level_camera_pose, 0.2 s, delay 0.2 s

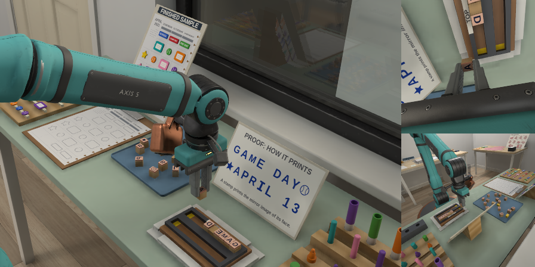R 12 715 921, 0 100 1, -76 1 -65, 19. Camera 1536, 1 53 85, 100 -2 0
R503679480500600501424501435019

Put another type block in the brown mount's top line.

R504682466500600500425500434000
